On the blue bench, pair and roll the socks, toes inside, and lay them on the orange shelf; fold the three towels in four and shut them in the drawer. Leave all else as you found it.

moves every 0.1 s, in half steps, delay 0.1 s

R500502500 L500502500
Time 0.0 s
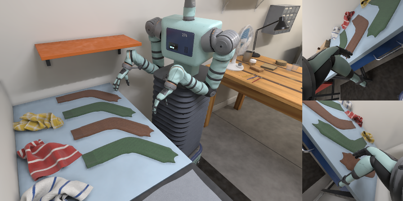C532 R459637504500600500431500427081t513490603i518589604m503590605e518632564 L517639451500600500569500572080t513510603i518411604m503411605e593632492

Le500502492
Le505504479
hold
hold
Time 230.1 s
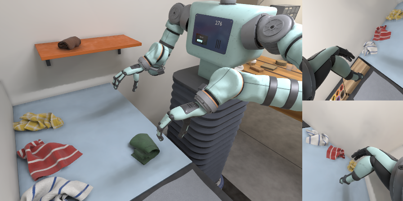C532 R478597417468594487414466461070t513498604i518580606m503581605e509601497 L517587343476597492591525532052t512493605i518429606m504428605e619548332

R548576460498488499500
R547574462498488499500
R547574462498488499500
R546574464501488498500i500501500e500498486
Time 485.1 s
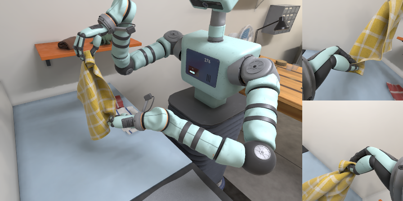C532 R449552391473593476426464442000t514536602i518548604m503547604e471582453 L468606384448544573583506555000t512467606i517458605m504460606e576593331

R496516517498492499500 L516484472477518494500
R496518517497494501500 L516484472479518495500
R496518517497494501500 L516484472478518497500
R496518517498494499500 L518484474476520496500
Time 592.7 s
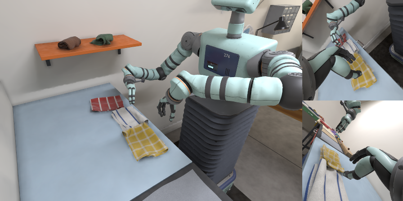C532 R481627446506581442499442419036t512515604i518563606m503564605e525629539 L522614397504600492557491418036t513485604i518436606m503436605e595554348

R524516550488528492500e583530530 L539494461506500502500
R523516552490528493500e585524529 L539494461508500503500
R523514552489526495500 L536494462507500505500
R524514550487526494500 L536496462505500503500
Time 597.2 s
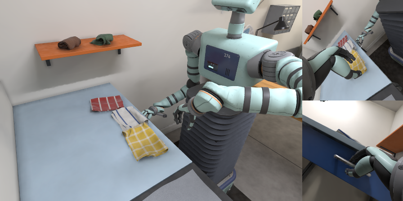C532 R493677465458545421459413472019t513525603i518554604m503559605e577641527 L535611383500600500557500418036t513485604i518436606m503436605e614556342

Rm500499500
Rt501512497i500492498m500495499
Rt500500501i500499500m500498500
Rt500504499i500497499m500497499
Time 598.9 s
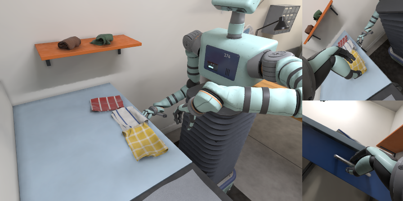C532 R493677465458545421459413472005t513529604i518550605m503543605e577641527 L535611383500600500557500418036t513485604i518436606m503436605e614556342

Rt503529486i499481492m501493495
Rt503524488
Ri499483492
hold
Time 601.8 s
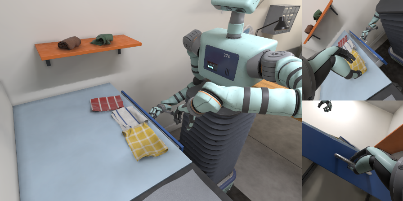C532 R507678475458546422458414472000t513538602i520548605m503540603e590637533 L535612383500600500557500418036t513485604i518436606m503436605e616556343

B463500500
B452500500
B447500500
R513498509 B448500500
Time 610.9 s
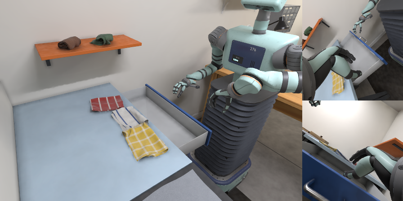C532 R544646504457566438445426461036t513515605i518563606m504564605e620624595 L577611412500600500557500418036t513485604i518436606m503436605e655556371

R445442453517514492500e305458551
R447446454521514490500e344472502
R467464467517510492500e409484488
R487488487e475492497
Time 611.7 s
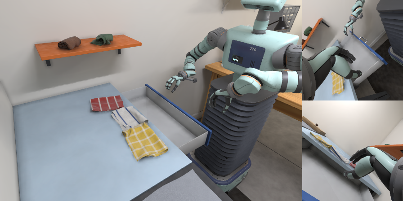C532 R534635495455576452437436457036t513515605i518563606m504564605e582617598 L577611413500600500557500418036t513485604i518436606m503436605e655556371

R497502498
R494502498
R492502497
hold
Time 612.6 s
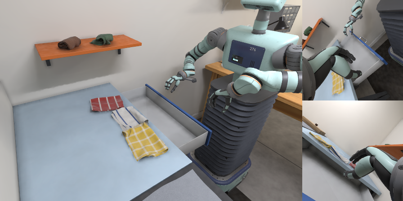C532 R533635495455576452437435457036t513515605i518563606m504564605e581618598 L577611413500600500557500418036t513485604i518436606m503436605e655557371

Re495516511 Le512510493
R498500496e495512511 L495500497e513506495
R499502497e500508510 L497502498e512504496
Re507504507
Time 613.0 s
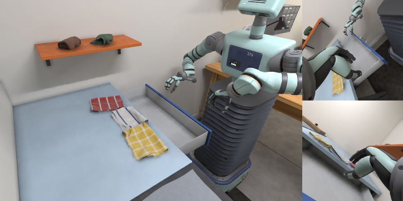C532 R533635495456576452437436457036t513515605i518563606m504564605e578621598 L577611412500600500557500418036t513485604i518436606m503436605e655560370

hold
hold
hold
hold
R480504479504500498500
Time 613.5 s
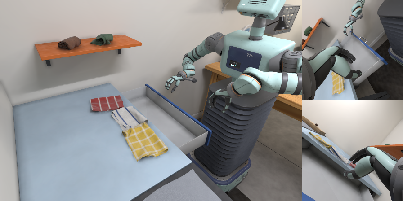C532 R533635495455576452437435457036t513515605i518563606m504564605e578621598 L577611413500600500557500418036t513485604i518436606m503436605e655560370

R461504461508502496500
R454502454511504495500e443508456
R457502456509502494500e452506457
R475502473e477502477
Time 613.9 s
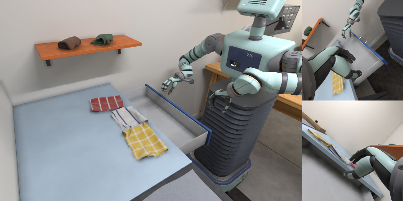C532 R526635487457579457434440455036t513515605i518563606m504564605e565623588 L577611412500600500557500418036t513485604i518436606m503436605e655560370

R491500492501500498500
R498500499
hold
hold
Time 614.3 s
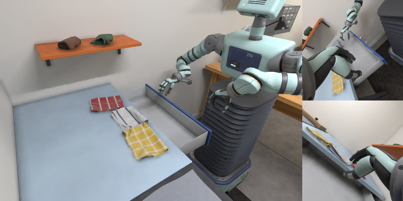C532 R524635485458580458433441454036t513515605i518563606m504564605e563623587 L577611413500600500557500418036t513485604i518436606m503436605e655560370

hold
Re525516503
Re557546491
Re580562479
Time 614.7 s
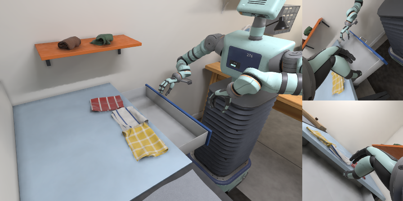C532 R524635485458581458433441454036t513515605i518563606m504564605e568628585 L577611412500600500557500418036t513485604i518436606m503436605e655560370

Re589564469
Re590558460
Re588552453
Re584544448
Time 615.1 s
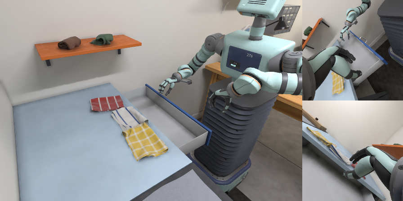C532 R524635485458581458433441454036t513515605i518563606m504564605e585641576 L577611412500600500557500418036t513485604i518436606m503436605e655560370

Re563528461
hold
L498502499
hold
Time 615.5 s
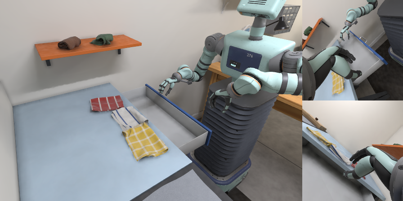C532 R524635485458581458433441454036t513515605i518563606m504564605e592645570 L577611412500600500557500418036t513485604i518436606m503436605e655560370

hold
hold
R496500499
R493494500498504503500
R484484501492510509500e514500505
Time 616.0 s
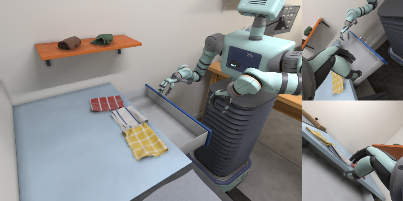C532 R523634485457580458434440455036t513515605i518563606m504564605e592645569 L577611412500600500557500418036t513485604i518436606m503436605e655560370

R478472504485512514500e509498508
R475458505479514520500e510500507
R475444505473514525500e511500505
R478432504470512530500e512500503
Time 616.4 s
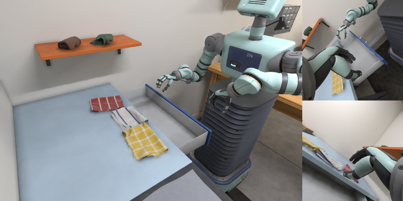C532 R518624486441565452440425472036t513515605i518563606m504564605e592645569 L577611412500600500557500418036t513485604i518436606m503436605e655560370

R487422501466508535500e513500502
R502416497463500540500e513502502
R520414489466490542500e513502502
R536420479472478544500e512502501
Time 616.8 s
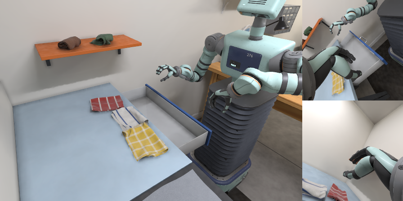C532 R518604485427532439464407495036t513515605i518563606m504564605e591645569 L577611412500600500557500418036t513485604i518436606m503436605e655560370

R551434467481468542500e513502499
R564456456491460538500e511504498
R568480450504456529500e511502498
R566508446518456520500e511502498
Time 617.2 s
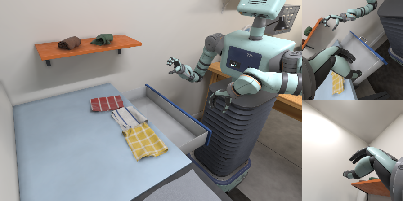C532 R532593476442508419492400495036t513515605i518563606m504564605e591645568 L577611412500600500557500418036t513485604i518436606m503436605e655560370

R556536446530460509500e508502498
R540560452543468498500e506500502
R519578465551480486500e504500505
R499588480552494477500e503500507
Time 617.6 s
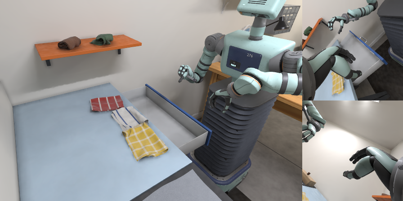C532 R543605466463534414496406465036t513515605i518563606m504564605e591646566 L577611412500600500557500418036t513485604i518436606m503436605e655560370

R478590497550510473500e505500506
R463584511544524472500e508500503
R454572524536534472500e509500501
R449558535530540474500e509502501
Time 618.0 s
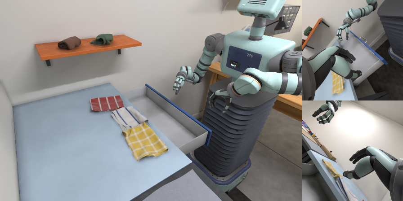C532 R536625469462567436470426440036t513515605i518563606m504564605e591646566 L577611412500600500557500418036t513485604i518436606m503436605e655560370

R448544540522544479500e509500501
R452532542514544483500e509500501
R458522539509540487500e510502500
R466514535506534492500e512502501
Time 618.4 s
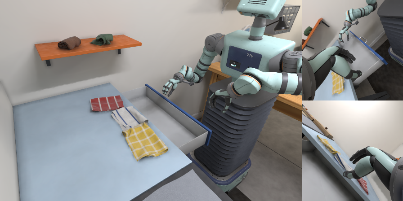C532 R525633479455579459442439446036t513515605i518563606m504564605e590646565 L577611412500600500557500418036t513485604i518436606m503436605e655560370

R475508526503526495500e511500502
R484506516502518497500e509500504
R493504507e509502504
R497502501500502500500e511502505
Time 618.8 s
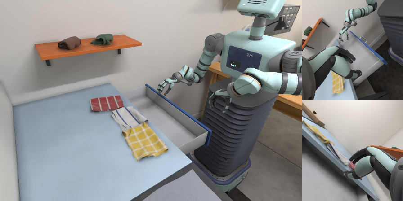C532 R522634484452581467433441454036t513515605i518563606m504564605e590646565 L577611412500600500557500418036t513485604i518436606m503436605e655560370

Re510500507
hold
hold
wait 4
B502497500
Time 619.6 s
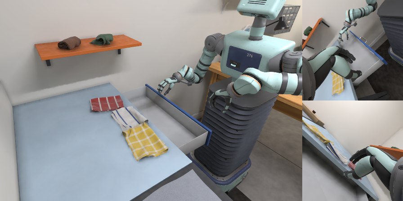C532 R522634484452581467434441454036t513515605i518563606m504564605e590646564 L577611412500600500557500418036t513485604i518436606m503436605e655560370

B509488500
R496504502 B517476500
R488508504 B525465500
B530458500
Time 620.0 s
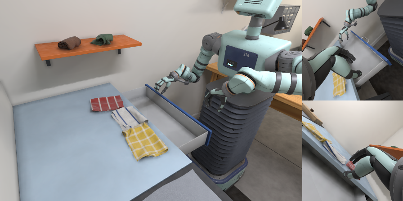C532 R512633488451581467434441454036t513515605i518563606m504564605e579646569 L567611416499600500557500418036t513485604i518436606m503436605e643560374

B532455500
B531457500
B528463500
B523472500
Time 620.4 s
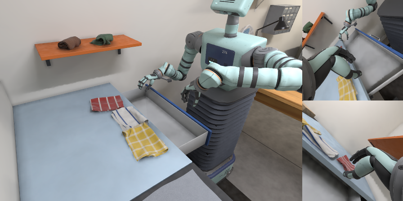C532 R488634495452581467433442454036t513515605i518563606m504564605e558646577 L543611424500600500557500418036t513485604i518436606m503436605e623560382

B514483500
hold
hold
hold
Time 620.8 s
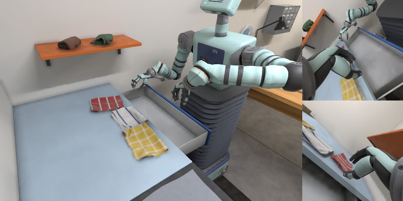C532 R484634497452581467434441454036t513515605i518563606m504564605e554646579 L539611426500600500557500418036t513485604i518436606m503436605e619559383

hold
hold
hold
hold
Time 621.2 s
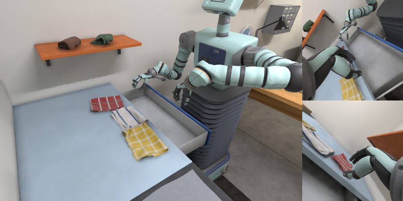C532 R483634497452581467433441454036t513515605i518563606m504564605e554646579 L538611426500600500557500418036t513485604i518436606m503436605e618559383

hold
hold
hold
R494506498500502500500t500498500i500503500m500503500
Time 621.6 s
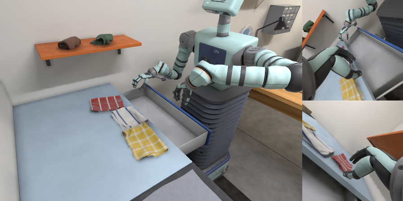C532 R484634497452581467433441454036t513515605i518563606m504564605e554646579 L539611426500600500557500418036t513485604i518436606m503436605e618559383

R488512497501506498500t500499500i500502500m500502500
R485514494502506497500t500495500i500505500m500505500
R485512494501506498500t500498500i500501500m500501500
R485512494501506498500t500494500i500505500m500505500
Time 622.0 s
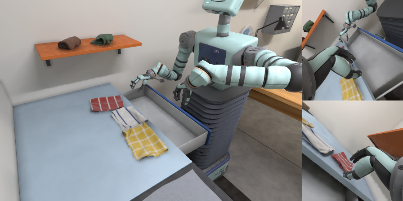C532 R480636496452582470431443456043t513512605i518567606m503567605e553647575 L539611426500600500557500418036t513485604i518436606m503436605e618559383

R486514495501506498500t500498500i500502500m500501500
R486514495501508498500t500494500i500506500m500506500
R485512494499508497500t500498500i500502500m500502500
R485512494501506498500t500493500i500507500m500507500
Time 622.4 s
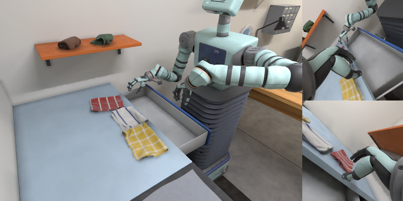C532 R476639494452583473427444460052t512507605i518572606m503572605e553648571 L539611426500600500557500418036t513485604i518436606m503436605e619559383

R486514495502506497500t500497500i500503500m500503500
R486512495501506498500t500493500i500507500m500507500
R483512496501506498500t500496500i500504500m500504500
R483514496501506498500t500493500i500506500m500506500e486500488
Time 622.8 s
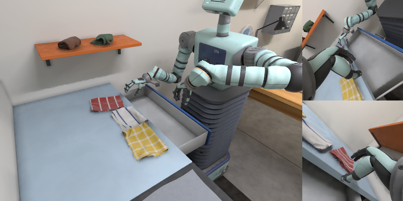C532 R473642493452584476424446462064t512501605i518578606m503578605e551648567 L539611426500600500557500418036t513485604i518436606m503436605e619559383

R485514494501506498500e481498492
R485512494501508498500t500495500i500505500m500506500e486498488
R486512495499508497500t500496500
R486514495501506496500t500496499i500504499m500505500
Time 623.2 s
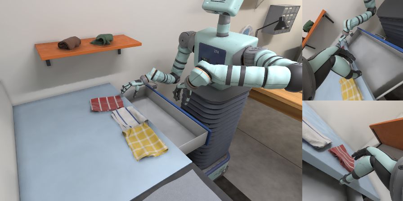C532 R469644492452585479422448466077t512495605i518584606m503584605e549648564 L539611426500600500557500418036t513485604i518436606m503436605e619559383

R483514496502506497500t501496499i499503499m500504500e482498490
R483512496501506498500t501495499i500504499m500505500
R486514495501506498500
R491518496i500503499
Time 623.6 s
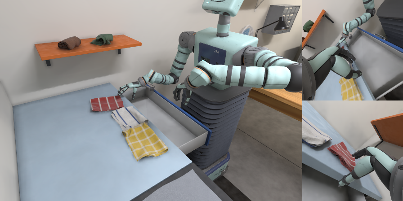C532 R465648491453587482419450469081t513490603i518588605m503589605e546648562 L539611426500600500557500418036t513485604i518436606m503436605e619559383

R495524497t500499500
R497526498
R496526499
R496528499
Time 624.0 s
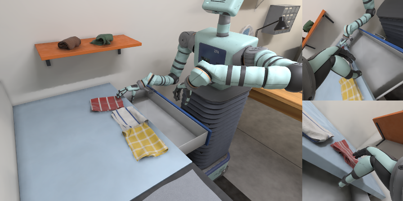C532 R464653490453587483419450470081t513489603i518589604m503590605e546648562 L539611426500600500557500418036t513485604i518436606m503436605e619559383

R497526498
R498516499
hold
hold
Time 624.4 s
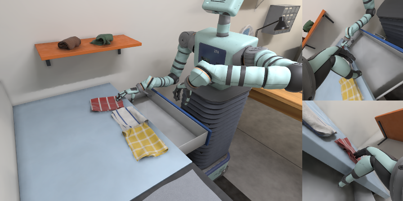C532 R463656489453587483419450469081t513489603i518589604m503590605e547648562 L539611426500600500557500418036t513485604i518436606m503436605e619559383

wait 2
R502500501
R503500502
R502500504
R502500504
hold
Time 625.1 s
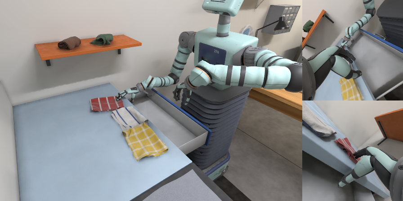C532 R464656490453587483419450470081t513489603i518589604m503590605e547648562 L539611426500600500557500418036t513485604i518436606m503436605e619559383

hold
R502502501
R506504502
R511504505
R514502507
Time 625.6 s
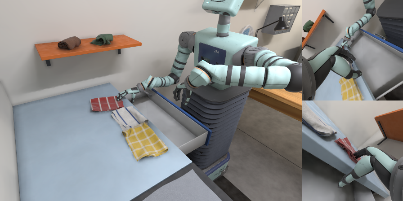C532 R465656490453587483419450470081t513489603i518589604m503590605e548648563 L539611426500600500557500418036t513485604i518436606m503436605e619559383

R515500506
R517500507e508500510
R517502507e504500515
R515502506e500500514
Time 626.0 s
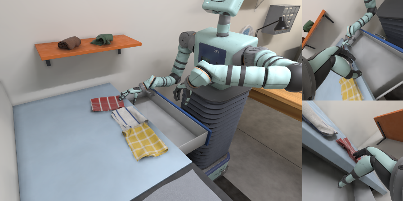C532 R468656491453587483419450470081t513489603i518589604m503590605e550648565 L539611426500600500557500418036t513485604i518436606m503436605e619559383

R509502504e499500509
hold
hold
R511502505
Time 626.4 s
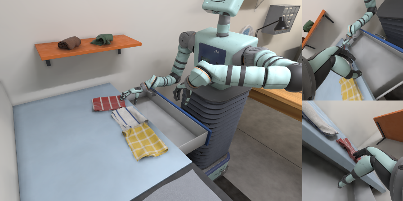C532 R470656492453587483419450470081t513489603i518589604m503590605e550648566 L539611426500600500557500418036t513485604i518436606m503436605e619559383

R520502509
R525500510
R523500509
R522502510
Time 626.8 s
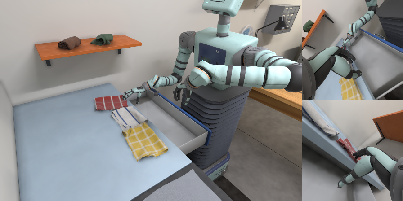C532 R474656494453587483419450470081t513489603i518589604m503590605e554649568 L539611426500600500557500418036t513485604i518436606m503436605e619559383

R522504510
R525504510
R522502507t500503501i500498501m500497500
R511502505498500503500t500506502i500497501m500498500
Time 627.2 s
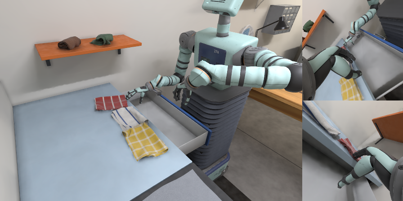C532 R479656495453587483419450470081t513489603i518589604m503589605e559649570 L539611426500600500557500418036t513485604i518436606m503436605e618559383

R502502501497500508500t500503501i500498501m500498500
R496502499497500508500t500502501i500498501
R496502499497500508500t500508502i500494502m500497501
R497502501497500508500t500503500i500496500m500495500
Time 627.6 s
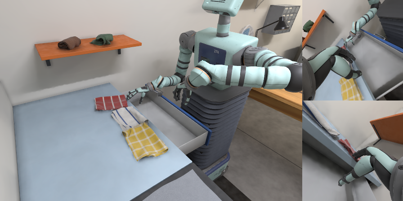C532 R478656495448583481422444471076t513496605i518584606m503586606e560649571 L539611426500600500557500418036t513485604i518436606m503436605e618559383

R497502501497500508500t499504500
R496502499497500508500i500499499m500497499
R496502499497500508500t500502500i500497500m500496500
R497500501497500508500t500503500i500495500m500495500
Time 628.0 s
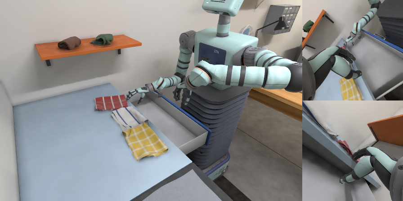C532 R477656495444580479425440472070t513499605i518581605m503582605e560649571 L539611426500600500557500418036t513485604i518436606m503436605e618559383

R498500499497500508500m500495500
R498500499497500508500i500496500m500495500e497498505
R497500501495500507500t500502500i500496500m500495500
R496500499495500507500t500502499i500496500m500495500
